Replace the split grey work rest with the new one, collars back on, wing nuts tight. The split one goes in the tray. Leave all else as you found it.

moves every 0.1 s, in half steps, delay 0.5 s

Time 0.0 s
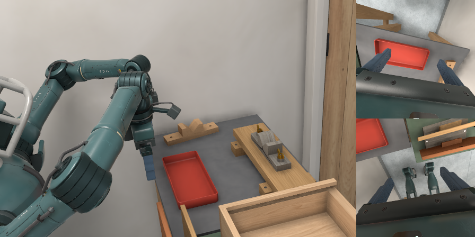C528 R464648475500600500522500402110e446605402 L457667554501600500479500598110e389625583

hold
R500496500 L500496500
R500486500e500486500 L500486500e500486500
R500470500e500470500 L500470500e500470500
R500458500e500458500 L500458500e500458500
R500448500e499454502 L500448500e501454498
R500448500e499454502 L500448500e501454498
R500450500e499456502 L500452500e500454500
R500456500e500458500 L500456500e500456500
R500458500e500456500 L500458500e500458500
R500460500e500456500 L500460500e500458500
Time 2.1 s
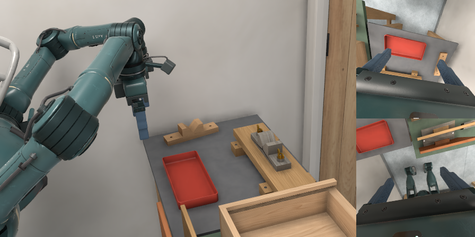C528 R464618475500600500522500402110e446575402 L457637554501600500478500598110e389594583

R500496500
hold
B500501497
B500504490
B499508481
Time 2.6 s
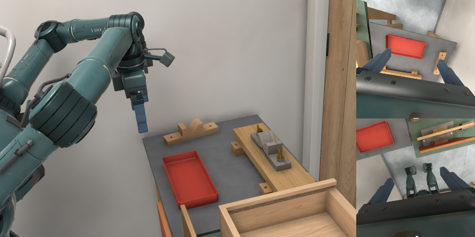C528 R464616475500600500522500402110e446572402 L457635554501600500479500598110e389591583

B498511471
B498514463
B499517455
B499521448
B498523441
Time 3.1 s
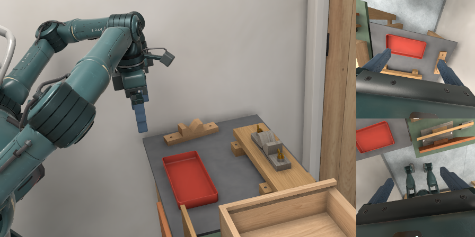C528 R464615474500600500520500402110e444572401 L459634553501600500480500598110e392591584

B498525434
B498527429
B498530424
B498531421
B498532418
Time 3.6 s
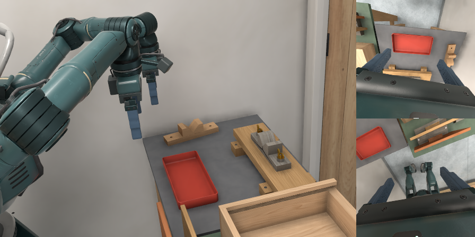C528 R463615466500600500505500400110e431572397 L470634545501600500496500600110e410591586

B498533415
B498533414
B498533414
B498533416
B498533417
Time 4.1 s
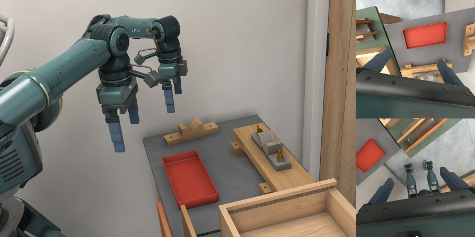C528 R458615453500600500478500403110e408572396 L486634528501600500523500597110e440591583

B498531420
B499529423
B499528428
B498526434
B498523440
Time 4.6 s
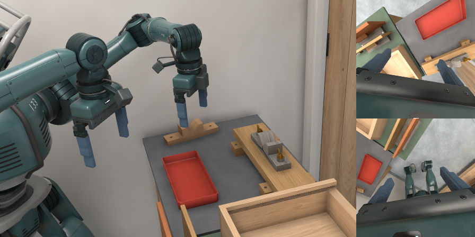C528 R448615441500600500449500414110e383572401 L498634503501600500552500586110e471591570

B498520446
B498518453
B498515462
B499512471
B499508479
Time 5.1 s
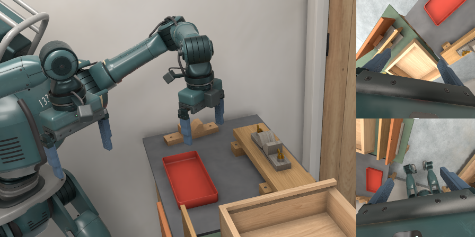C528 R438615433500600500428500431110e365572412 L502635480500600500572500569110e493591552

B500505487
hold
hold
hold
hold
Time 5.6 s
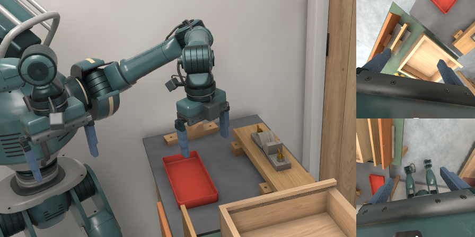C528 R431615430500600500419500442110e357572419 L501634468500600499582500558110e502591541

hold
hold
L496500497498498501500
L492500493497498504500
L487498488496496506500
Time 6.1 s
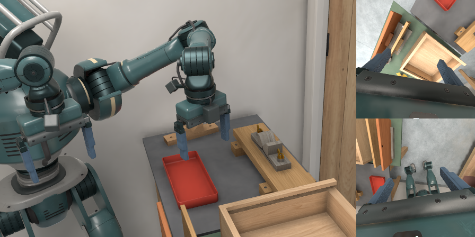C528 R430615430500600500418500443110e357572419 L501634466500600499582500557110e503591541

L484498486496494509500e503508492
L478498482494492510500e504512491
L474496479493490513500e505514488
L470494475492488515500e505514488
L466494472492488520500e506516486
L461492471493486521500e506520486
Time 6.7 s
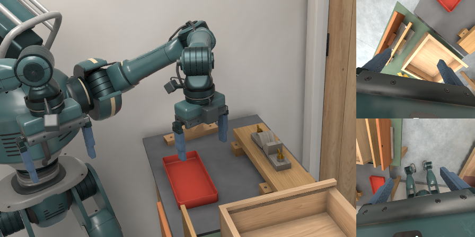C528 R430615430500600500418500443110e357572419 L499634464496600497581505559110e503592540

L458488470492484524500e506522486
L454484467491482527500e506524486
L453478468493480530500e507528483
L451476469493478535500e507532483
L451470469495478538500e506532486
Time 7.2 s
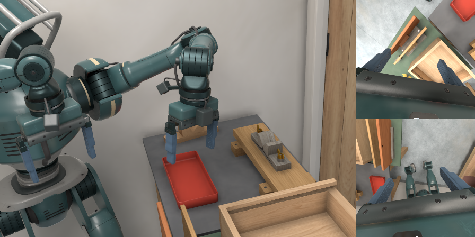C528 R430615430500600500418500443110e357572419 L491633458482598489572520566110e504596537

L452466471497476544500e506536486
L454458471499476547500e506542486
L458454474501476551500e505544484
L462446479503476555500e504546487
L469440482506476557500e504548489
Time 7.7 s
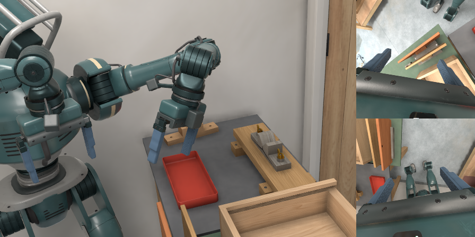C528 R430615430500600500418500443110e357572419 L478627449458588478549543576110e506603532

L480434488509476563500e503554492
L492430493513478565500e502554495
L506426499514480569500e498558496
L521422505516482572500e497560495
L537424511518486576500e496560504
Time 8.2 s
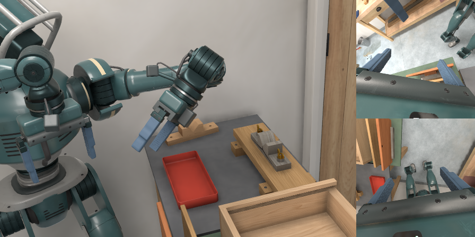C528 R430615430500600500418500443110e357572419 L468614443429562467508554584110e507615528

L555428520520490580500e494562505
L573428528521492581500e491564509
L590436540522496583500e488568513
L603444549519502582500e485566514
L610454554515508584500e481566507
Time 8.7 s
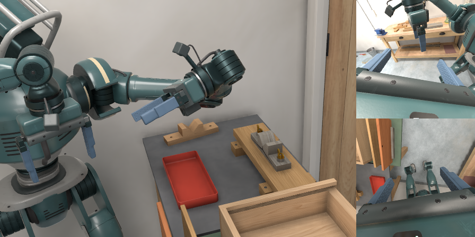C528 R430615430500600500418500443110e357572419 L471594444411514458464532587110e507629528

L600462548506518580500e470570481
L564474521494528568500e460568442
L520482490485530550500e452554410
L493486472480530537500e444542398
L486488471479530533500e438532399
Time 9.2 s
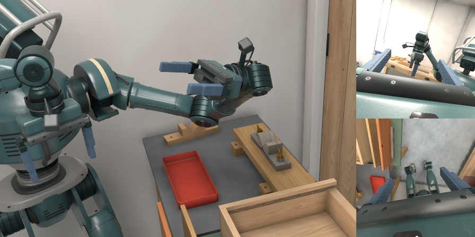C528 R430615430500600500418500443110e357572419 L495578455422457454457484589110e504646531

L494490483479530538500e430530405
L523488515471530546500e423530418
L569496566462526557500e426532437
L612518612454520564500e435534459
L629546641451514563500e443532475
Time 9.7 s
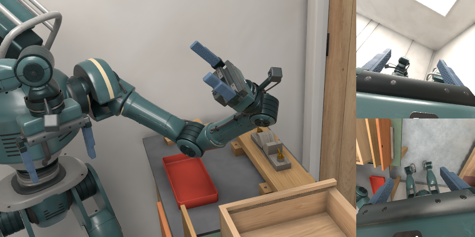C528 R430615430500600500418500443110e357572419 L502574454441422479491481598110e491659510

L630568661447512556500e453524481
L621574688437508545500e472506480
L605572718422502532500e499482480
L584566733408498517500e526456480
L560570727402492505500e541440484
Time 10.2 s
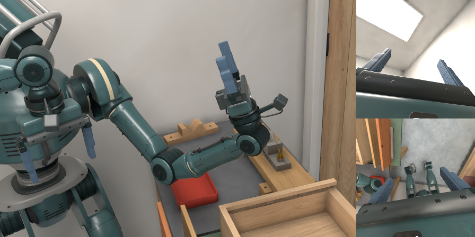C528 R430615430500600500418500443110e357572419 L521577473485403520513518598110e473668496

L541584706403490498500e547432487
L528600676403488495500e545428491
L521614644405488494500e546428497
L515622611407490493500e540432500
L513628579411490493500e537432502
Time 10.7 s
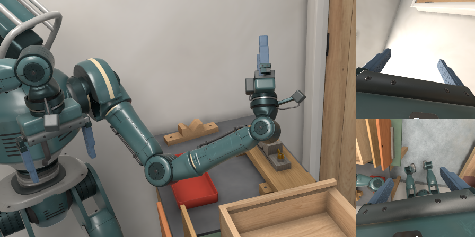C528 R430615430500600500418500443110e357572419 L546596527507438578505579561110e474662491

L512626546414490494500e531434504
L512622519418492492500e528438506
L511612495422492492500e524442508
L512600476425494493500e521446510
L512586462430494495500e520448512
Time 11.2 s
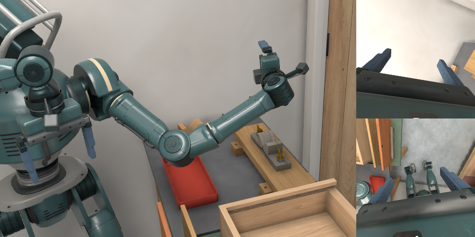C528 R430615430500600500418500443110e357572419 L552627561497516599508598484110e485645491

L513572451436494494500e514454511
L512558445441496494500e512460510
L514546444445496494500e510462511
L512534445450496494500e509466513
L513524446457498495500e507472510
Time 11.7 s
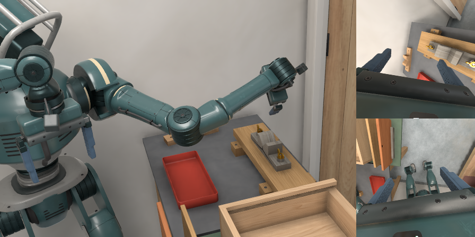C528 R430615430500600500418500443110e357572419 L555655559494576565516565426110e491630493

L511516450462498496500e507478510
L509512455469500496500e506478508
L509508464474500497500e504478507
L504504473481498498500e503486505
L504500482486498498500e502494504
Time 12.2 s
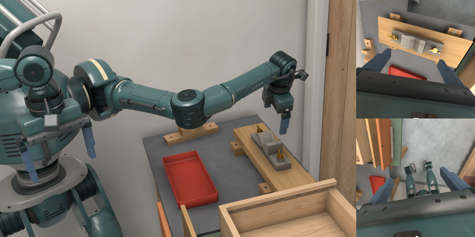C528 R430615430500600500418500443110e357572419 L558666544497597523522523405110e494621496

L502502490e501498502
L503500496497500499500
hold
hold
hold
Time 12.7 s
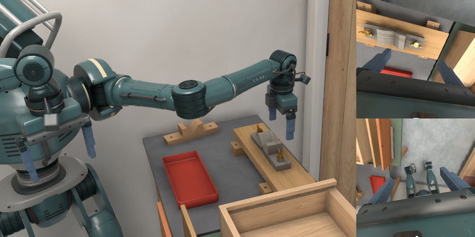C528 R430615430500600500418500443110e357572419 L560668535500600501523501403110e495617498

L497502499500500500460
L496506500500500500460
L495512498500500500460
L492516497500500500460
L489520496500500500460
L486522498500500500460
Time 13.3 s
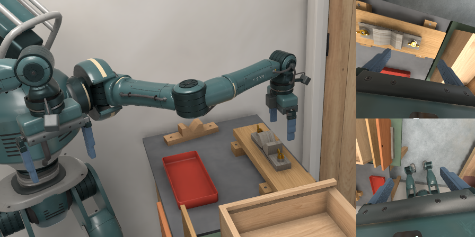C528 R430615430500600500418500443110e357572419 L561668535500600500523500403110e495617498

L485524496500500500460
L487524496500500500460
L489522496500500500460
L490518498500500500460
L493514499500502500464
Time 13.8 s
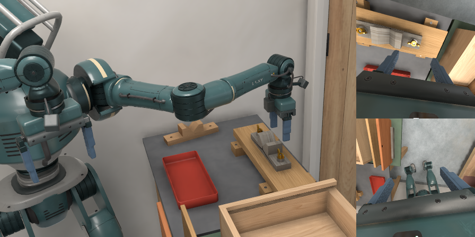C528 R430615430500600500418500443110e357572419 L558672534500600500523500403067e494619495

L496508500
L499504498500500500500
hold
L500500500
hold
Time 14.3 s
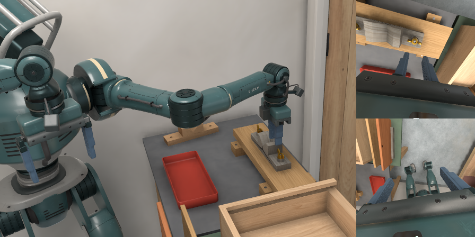C528 R430615430500600500418500443110e357572419 L555678534500600500523500403022e492622493

hold
L501508506
L499520512
L499542512
L499556507
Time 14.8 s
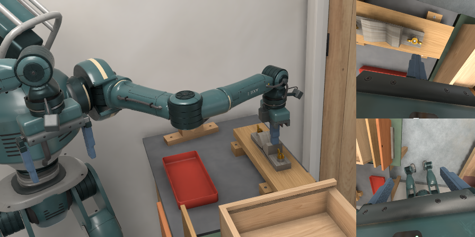C528 R430615430500600500418500443110e357572419 L555678533500600500523500403000e492622493

L499550503
L500534500
L502518490
L505508479
L521502471
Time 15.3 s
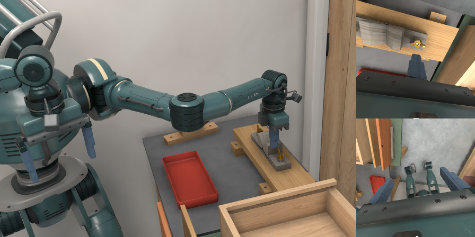C528 R430615430500600500418500443110e357572419 L555686536500600500523500403000e493626494

L537500475
L548498494
L549498513
L539498534
L522500547
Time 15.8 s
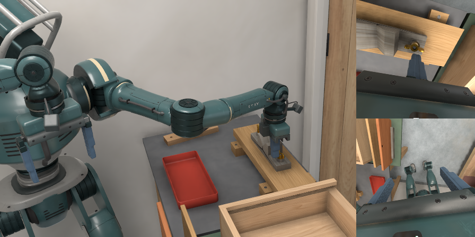C528 R430615430500600500418500443110e357572419 L557691532500600500522500403000e492628494

L497500553
L478500549
L460498536
L450498512
L449498488
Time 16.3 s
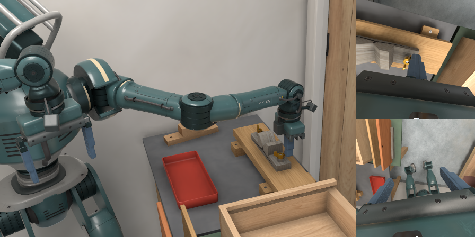C528 R430615430500600500418500443110e357572419 L567691536500600500523500403000e499628504

L456500471
L477500454
L497500445
L520500450
L537500461
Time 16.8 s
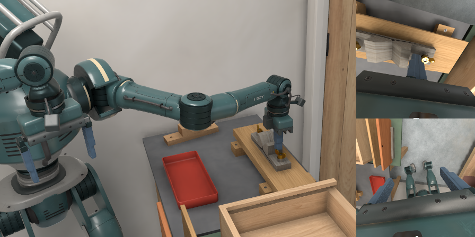C528 R430615430500600500418500443110e357572419 L557690542500600500523500403000e496628499

L549500487
L553500507
L546500529
L530500546
L506500553
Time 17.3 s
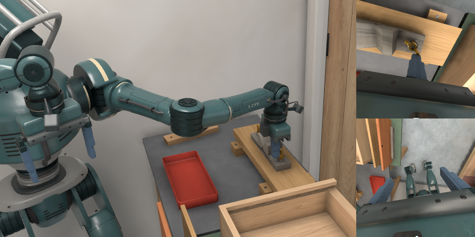C528 R430615430500600500418500443110e357572419 L558690531500600500523500403000e493628494

L485500550
L464500540
L453498522
L449498497
L453500477
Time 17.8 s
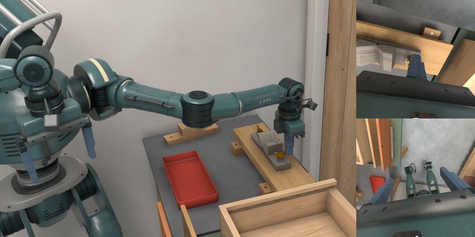C528 R430615430500600500418500443110e357572419 L567690538500600500522500403000e499628505

L468500458
L489500447
L514500448
L531500455
L546498477
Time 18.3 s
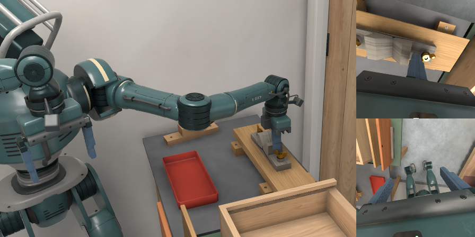C528 R430615430500600500418500443110e357572419 L556690541500600500523500403000e495627497

L553500498
L547500523
L536500540
L513500552
L493498553
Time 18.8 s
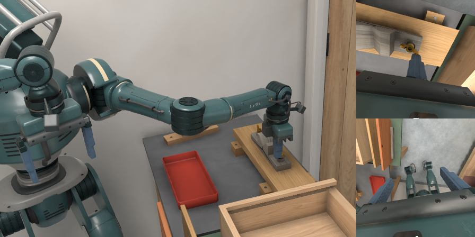C528 R430615430500600500418500443110e357572419 L559690530500600500523500403000e494627495

L471498544
L454500530e485508474
L448500504e475508459
L452500484e470504454
L464500464e471496456
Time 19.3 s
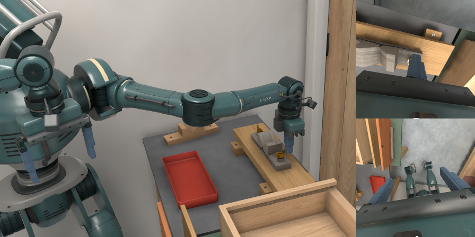C528 R430615430500600500418500443110e357572419 L566690539500600500522500403000e500627505

L480500452
L503500447
L524498450
L542498468
L551500490
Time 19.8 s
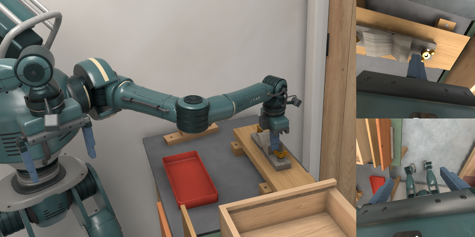C528 R430615430500600500418500443110e357572419 L555690540501600500523500403000e494628496

L550500515
L543500532
L522500549
L500500554
L478498549
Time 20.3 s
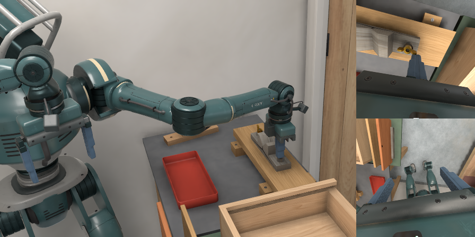C528 R430615430500600500418500443110e357572419 L561690531500600500523500403000e495628497

L463500537
L452500511
L450500489
L464498478
L481500476
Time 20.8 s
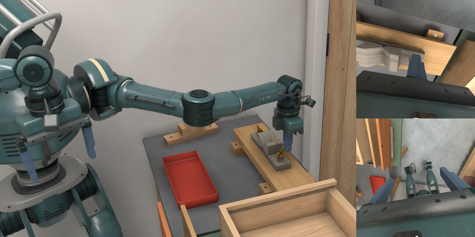C528 R430615430500600500418500443110e357572419 L565689541500600500523500403000e499628505

L494500483
hold
hold
hold
L502490504
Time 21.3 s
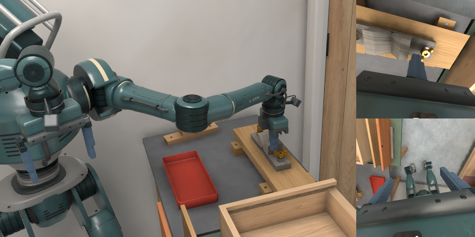C528 R430615430500600500418500443110e357572419 L555689540501600500523500403000e494627496

L504482504
L512478501500506500500
L519482493500512500533
L521490487500514500500
L518498487500514500500
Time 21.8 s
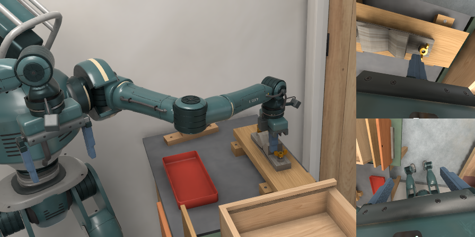C528 R430615430500600500418500443110e357572419 L555689539500600500523500403000e494627496

L513506491500514500500
L509512496500514500500
L504520498
L500524500
L500524500
